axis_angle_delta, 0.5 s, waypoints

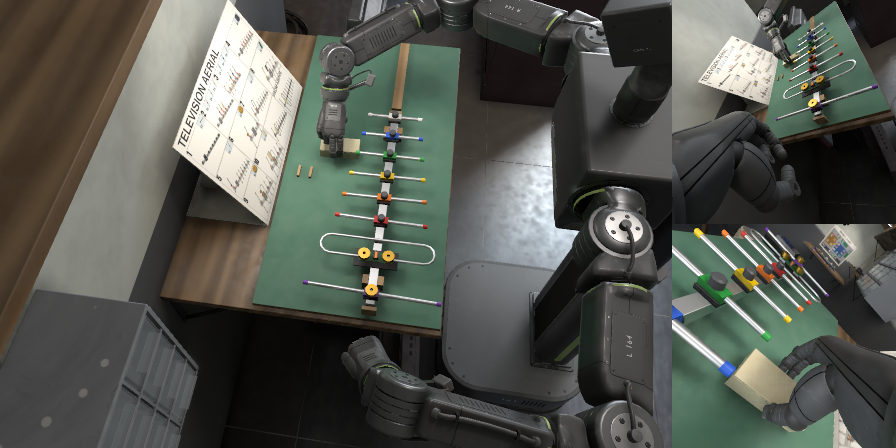R 569 -128 38, 0 0 -100, -3 100 0, 34, tips 13 17 105, 20 63 105, 5 64 105, -8 34 49, -18 33 44. L 423 433 189, 0 0 -100, -51 86 0, 3, tips 15 -28 91, 15 -51 92, 5 -37 62, -9 -34 56, -18 -33 50. Base. Camera 419 700 1122, 10 -49 -87, -99 -16 -2

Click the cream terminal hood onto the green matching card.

right position: 0.7 1.7 5.2; rotation: -0.42 -0.89 -0.15 0.2; gripper: 1.9; thumb: 0.3 3.1 -1.1; index: -0.1 -1.7 -0.4; middle: 0.0 -1.6 -0.5; ring: -0.1 0.1 -0.1; little: 0.0 0.1 -0.1
left position: 0.0 0.0 0.0; thumb: 0.0 0.0 0.0; index: 0.0 0.0 0.0; middle: 0.0 0.1 0.0; ring: 0.0 0.0 0.0; little: 0.0 0.0 0.0
base: 0.0 0.0 0.0
